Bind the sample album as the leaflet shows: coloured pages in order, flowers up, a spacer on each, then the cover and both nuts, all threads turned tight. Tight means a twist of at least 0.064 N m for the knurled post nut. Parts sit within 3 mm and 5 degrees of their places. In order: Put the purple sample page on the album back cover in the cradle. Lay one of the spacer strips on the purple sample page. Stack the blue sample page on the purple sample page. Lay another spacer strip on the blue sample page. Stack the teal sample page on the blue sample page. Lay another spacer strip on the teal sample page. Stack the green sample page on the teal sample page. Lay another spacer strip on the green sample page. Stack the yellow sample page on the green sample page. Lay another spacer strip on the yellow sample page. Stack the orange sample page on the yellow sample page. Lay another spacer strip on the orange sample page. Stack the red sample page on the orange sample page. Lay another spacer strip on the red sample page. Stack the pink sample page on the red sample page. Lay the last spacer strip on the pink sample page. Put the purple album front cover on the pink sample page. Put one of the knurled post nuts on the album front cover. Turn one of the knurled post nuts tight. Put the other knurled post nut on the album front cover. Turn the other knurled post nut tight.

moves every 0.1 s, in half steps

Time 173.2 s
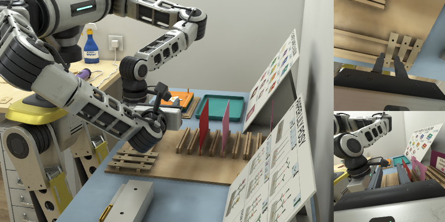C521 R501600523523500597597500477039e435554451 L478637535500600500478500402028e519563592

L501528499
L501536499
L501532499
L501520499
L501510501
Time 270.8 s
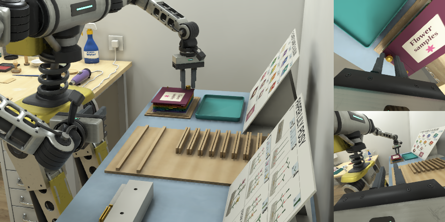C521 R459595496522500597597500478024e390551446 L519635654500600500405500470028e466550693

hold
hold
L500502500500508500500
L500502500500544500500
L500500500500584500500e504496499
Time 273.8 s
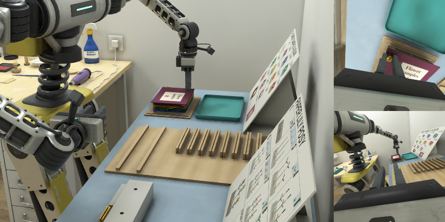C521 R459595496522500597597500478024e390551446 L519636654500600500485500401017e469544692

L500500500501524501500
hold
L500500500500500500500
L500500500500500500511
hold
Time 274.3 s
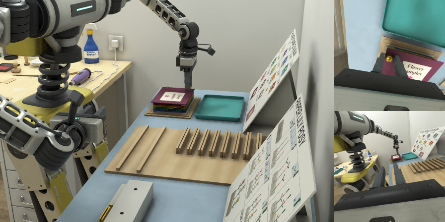C521 R459595496522500597597500478024e390551446 L519636654500600500481500402028e470544692

L500500500500492500500
L500500500500454500500
L500500500500414500500
L500500500501394499500e496506501
Re501494499 L500500500501390499500
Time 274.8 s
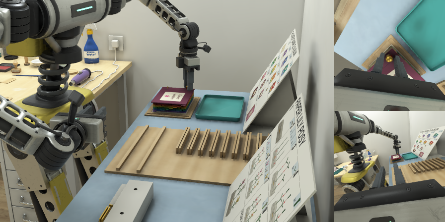C521 R459595496522500597597500478024e390551446 L519636654500600500542500409028e470545692

L499500499500390500500e496506501
L500500500499390499500
L500500500500390500500
Re501500501 L500498500500390500500e497504500
L500500500500390500500
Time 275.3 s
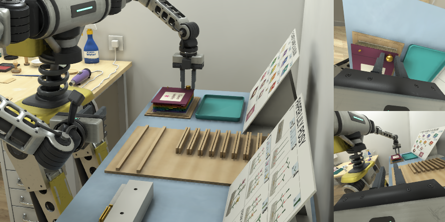C521 R459595496522500597597500478024e390551446 L519636654500600500599500488028e469546692

L500500500501390499500
Re501500501 L500502500501390499500e497506500
L500500500500390500500
L501500501499390499500
L499500501500390500500
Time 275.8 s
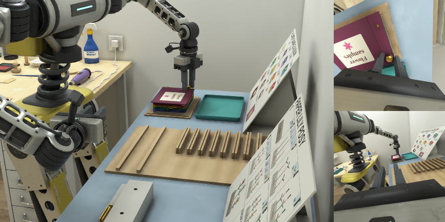C521 R459595496522500597597500478024e390551446 L519636654500600500563500578028e469546693

L500500500500390500500e494504500
L500500500500390500500
L500500500501390499500
L500500500501390499500e496508499
L501500499500390500500
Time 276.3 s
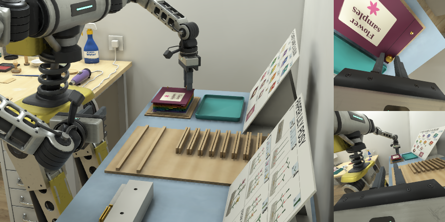C521 R459595496522500597597500478024e390551446 L519636654500600500467500594028e468548693

L500500500500390500500
L499500499500390500500e497506500
L499500499500390500500
L500500500500390500500
L501500501500390500500e497504500
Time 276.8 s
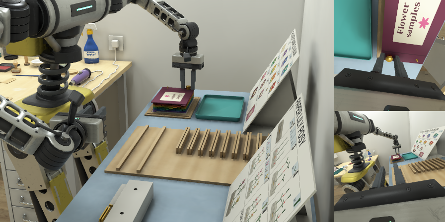C521 R459595496522500597597500478024e390551446 L519636654500600500402500522028e467549693

L500500500500390500500
L500500500500396500500
L500500500500434500500e497506500
hold
hold
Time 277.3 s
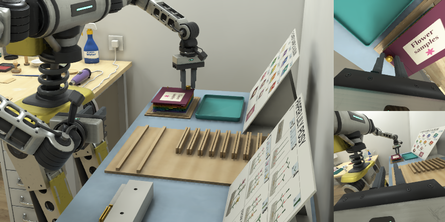C521 R459595496522500597597500478024e390551446 L519636654500600500407500463028e466550693

L500500500500500500500
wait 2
L500500500500500500472
L500502500
hold
L500502500500508500500
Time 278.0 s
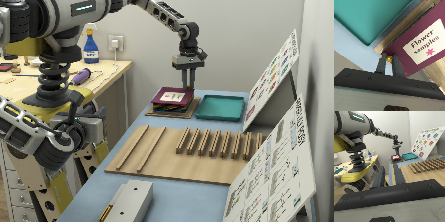C521 R459595496522500597597500478024e390551446 L519636654500600500407500463017e467550693

L500502500500544500500
L500502500500586500500
L500502500500606500500e504496499
L500502500500610500500
L500502500500610500500
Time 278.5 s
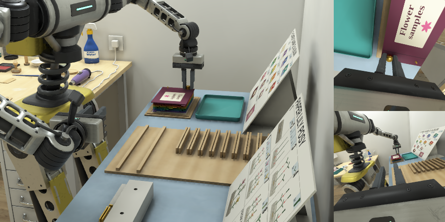C521 R459595496522500597597500478024e390551446 L519636654500600500405500533017e467549693

L500502500500610500500e500498500
L500502500500608500500
L500502500500608500500
L500502500500610500500e504496499
L500502500500610500500
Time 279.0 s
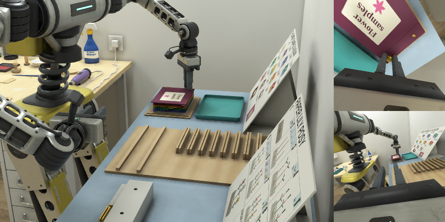C521 R459595496522500597597500478024e390551446 L519636654500600500477500597017e468547693

L500502500500608500500
L500502500501608501500e504498499
L500502500501608501500
L500502500500608500500
L500500500499608501500e500496500
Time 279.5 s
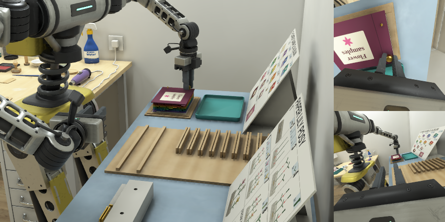C521 R459595496522500597597500478024e390551446 L519636654500600500569500572017e469546693

L500500500499608501500
L500500500500608500500
L500500500500610500500e504498501
L500500500500610500500
L499500499500608500500
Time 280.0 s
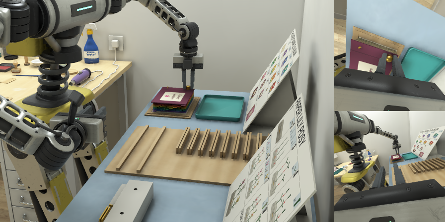C521 R459595496522500597597500478024e390551446 L519636654500600500598500481017e469545692

L499500499500608500500e504500501
L500500500501608501500
L500500500501608501500
L500500500500608500500e503500500
L500500500500610500500
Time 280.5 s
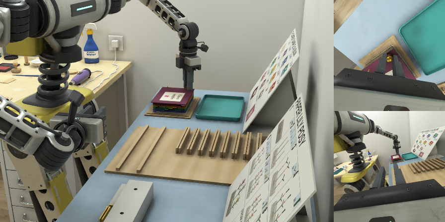C521 R459595496522500597597500478024e390551446 L519636654500600500537500407017e469545692

L500500500501602501500
L500500500501564501500
L500500500500524500500
hold
hold
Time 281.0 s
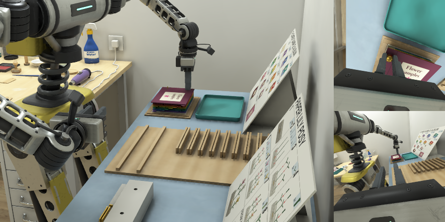C521 R459595496522500597597500478024e390551446 L519636654500600500489500401017e470544692

L500500500500500500511
hold
hold
hold
L500500500500492500500
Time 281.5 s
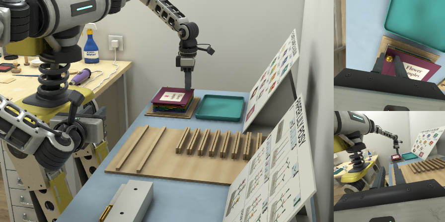C521 R459595496522500597597500478024e390551446 L519636654500600500489500401028e470544692

L500500500500456500500e499506501
L500500500500416500500
L501500501500396500500
L500500500500392500500e499504501
L500500500500392500500
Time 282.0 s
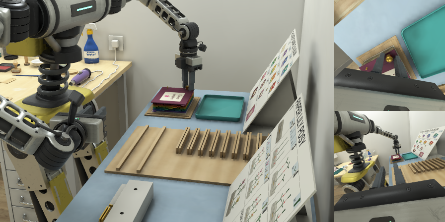C521 R459595496522500597597500478024e390551446 L519636654500600500564500423028e470545692

L500500500500392500500
Re501500501 L500500500500392500500e496506501
L500500500500392500500
L500500500501390499500
L500502500500390500500
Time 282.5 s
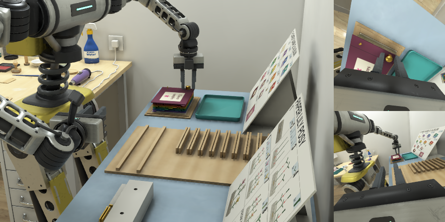C521 R459595496522500597597500478024e390551446 L519636654500600500599500513028e469546692

L500500500499392499500e497504500
Re506494497 L500500500501392499500
L500500500501392499500e494506500
L500500500500392500500
L500500500500392500500
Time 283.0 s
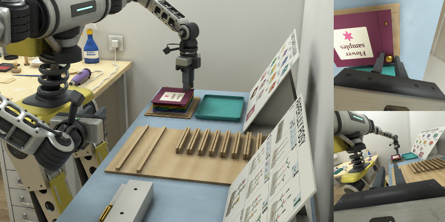C521 R459595496522500597597500478024e390551446 L519636654500600500543500590028e469547693

L500498500500392500500e496506499
L500500500500392500500
L500500500501392499500
L500500500501392499500e496508499
L500500500500392500500
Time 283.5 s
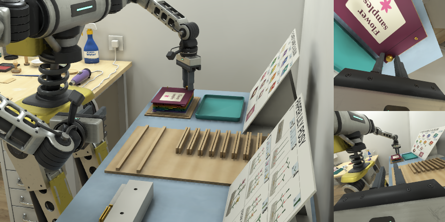C521 R459595496522500597597500478024e390551446 L519636654500600500447500585028e468548693

L500500500499392499500
L499502499500392500500
L500500500500392500500e497504500
L500500500500392500500
L500500500500392500500e493508501
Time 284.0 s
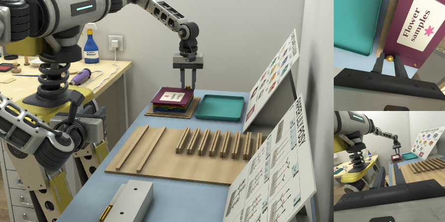C521 R459595496522500597597500478024e390550446 L519636654500600500400500502028e467549693

L500500500500398500500
L500498500500436500500
L500500500500476500500
L500500500
hold
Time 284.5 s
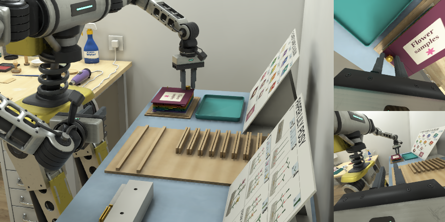C521 R459595496522500597597500478024e390550446 L519636654500600500407500464028e467550693

L500500500500500500472
hold
L500502500
hold
L500502500500508500500
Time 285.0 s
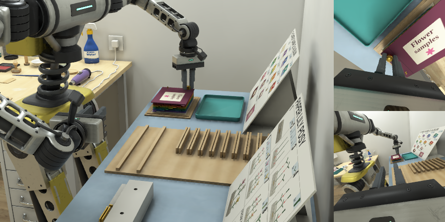C521 R459595496522500597597500478024e390550446 L519636654500600500407500464017e467550693

L500502500500546500500
L500502500500586500500e504498499
L500502500500604500500
L500502500500608500500
L500502500500610500500e504496499
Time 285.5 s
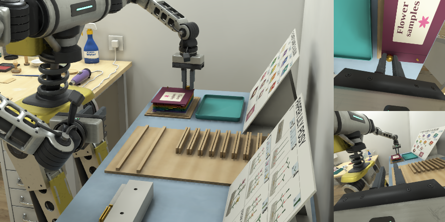C521 R459595496522500597597500478024e390550446 L519636654500600500410500543017e467548693

L500502500500610500500
L500502500500608500500e500500500
L500502500500608500500
L500502500500608500500
L500502500500610500500
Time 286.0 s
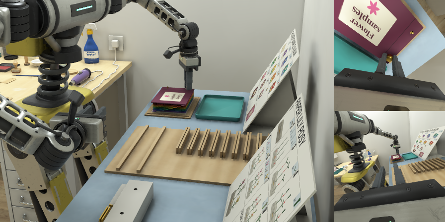C521 R459595496522500597597500478024e390551446 L519636654500600500487500599017e468547693

L500502500501610501500e501500499
L500502500501608501500
L500502500500608500500
L499502501500608500500
L499502501499608501500e499498499
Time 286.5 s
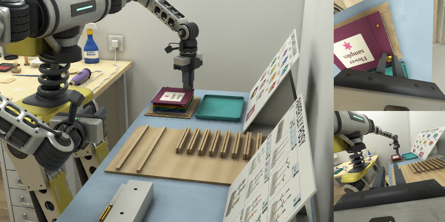C521 R459595496522500597597500478024e390550446 L519636654500600500577500564017e469546693

L500502500500608503500
L500502500500608500500
L500502500500610500500
L500502500500610500500e501498501
L500502500500608500500
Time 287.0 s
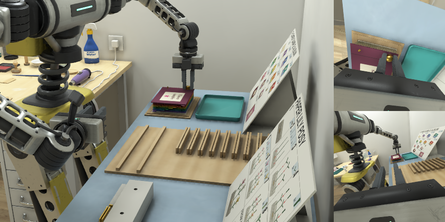C521 R459595496522500597597500478024e390551446 L519636654500600500595500470017e469545692

L500500500500608500500
L500500500501608501500e503498500
L500500500501608501500
L500500500500608500500
L500500500500610500500e501500501
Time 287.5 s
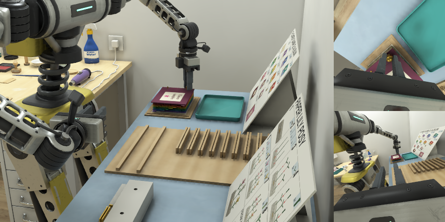C521 R459595496522500597597500478024e390551446 L519636654501600500527500404017e470544692

L500500500501602501500
L500500500501564501500
L500500500500524500500
hold
hold
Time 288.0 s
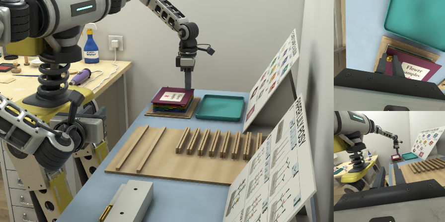C521 R459595496522500597597500478024e390550446 L519636654500600500488500401017e470544692

L500500500500500500511
hold
hold
hold
L500500500500492500500
L500500500500456500500
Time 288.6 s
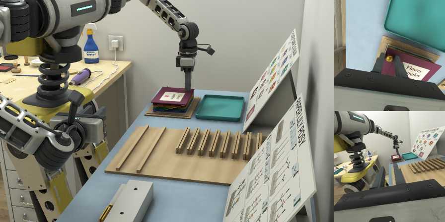C521 R459595496522500597597500478024e390550446 L519636654500600500490500401028e470544692

L500500500500416500500
L500500500500396500500e499506501
L500500500500392500500
L500500500500390500500
L500500500500390500500e497504503
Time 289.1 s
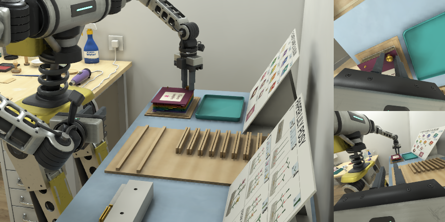C521 R459595496522500597597500478024e390551446 L519636654500600500571500430028e470545692

L500500500500392500500
L500500500500392500500
Re501500501 L500500500500392500500e496506501
L500502500501392499500
L501500501501392499500
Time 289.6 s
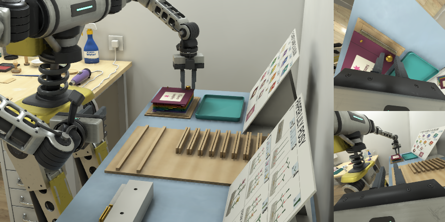C521 R459595496522500597597500478024e390551446 L519636654500600500598500522028e469546692

L500500500500392500500
L500500500499390499500e493504499
L500500500501390499500
L500500500500392500500
L500500500500392500500e496506499
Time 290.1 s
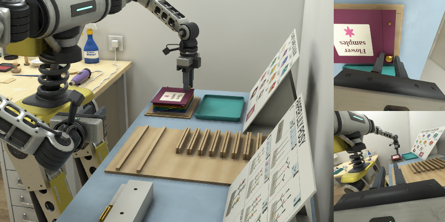C521 R459595496522500597597500478024e390551446 L519636654500600500534500594028e469546693

L500500500500392500500
L500500500501392499500
L500500500500392500500e494504500
L500500500500392500500
L500500500500392500500
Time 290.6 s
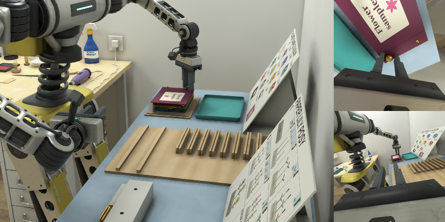C521 R459595496522500597597500478024e390551446 L519636654500600500439500580028e468548693

L499502499500392500500e499508499
L500500500500390500500
L500500500500390500500
L499500501500392500500e494508500
L500498500501400499500
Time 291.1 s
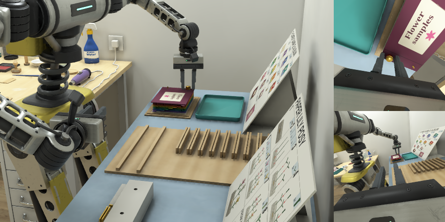C521 R459595496522500597597500478024e390551446 L519636654500600500400500492028e467549693

L500498500500436500500
L500500500500476500500
hold
hold
L500500500500500500472
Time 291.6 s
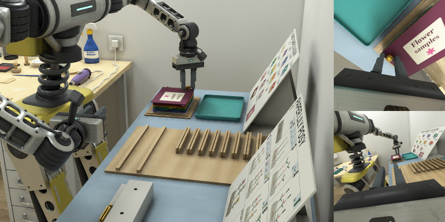C521 R459595496522500597597500478024e390551446 L519636654500600500407500464028e467550693

L500502500
hold
L500502500500508500500
L500502500500544500500
L500502500500584500500
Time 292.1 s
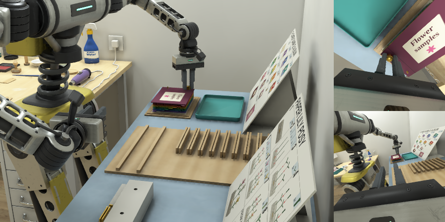C521 R459595496522500597597500478024e390551446 L519636654500600500403500476017e467549693

L500502500500606500500e500498500
L500502500501610501500
L500502500501610501500
L499502499499608501500e504496499
L499502499499608501500
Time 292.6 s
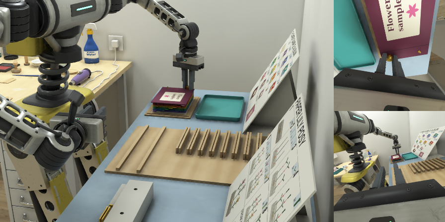C521 R459595496522500597597500478024e390551446 L519636654500600500426500568017e468548693

L499502499500608500500
L497502500500610500500e501498499
L497502500500610503500
L499502501500608503500
L499502501500608500500e499500499
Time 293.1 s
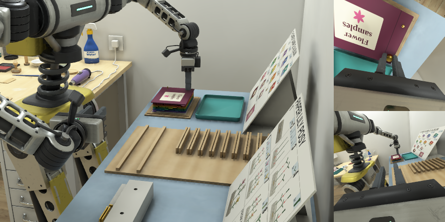C521 R459595496522500597597500478024e390551446 L519636654500600500518500598017e469547693

L499502501500608500500
L499502501500608500500
L499502501501608501500
L499502501501608501500e500498497
L499502501500608500500
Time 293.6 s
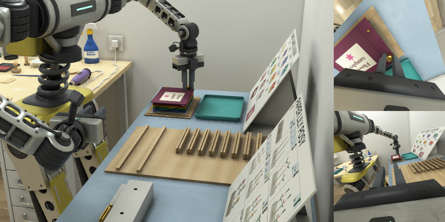C521 R459595496522500597597500478024e390551446 L519636654500600500592500539017e469546692

L500502503500610500500
L501502501499610501500
L501500499500610503500e504500501
L500500500500610500500
L500500500500610500500
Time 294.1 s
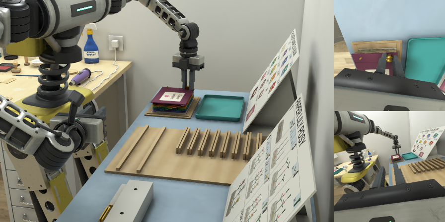C521 R459595496522500597597500478024e390551446 L519636654500600500583500444018e469545692

L500500500500610500500
L500500500500610500500e501498501
L500500500500610500500
L500500500500602500500
L500500500501566501500
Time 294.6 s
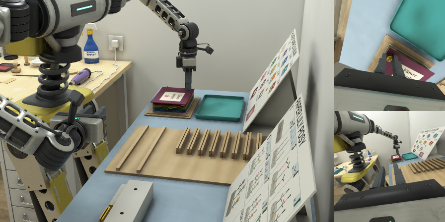C521 R459595496522500597597500478024e390551446 L519636654500600500499500400018e470544692

hold
L500500500500504500500
hold
L500500500500500500517
hold
